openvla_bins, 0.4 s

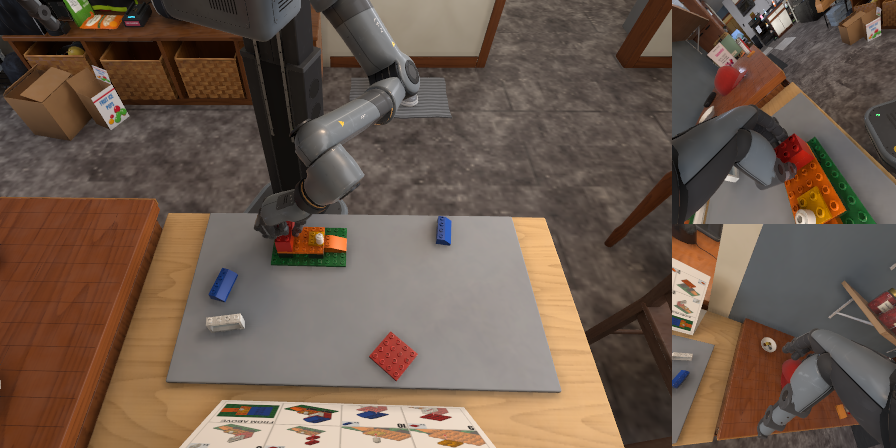R -415 -232 502, 2 58 82, -45 73 -51, 96, tips 17 -13 122, 29 106 123, 6 107 125, -18 107 121. L -105 13 809, -2 58 82, 100 5 -2, 25, tips 16 -27 123, 26 -69 124, 6 -69 124, -14 -43 57. Base. Camera 743, -2 -58 -81

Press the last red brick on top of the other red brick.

128 128 128 128 128 128 255 128 128 128 128 128 128 128 128 128 128 128 128 128 128 128 128 128 128 74 124 156 139 129 113 132 128 114 133 128 128 128 128 128 128
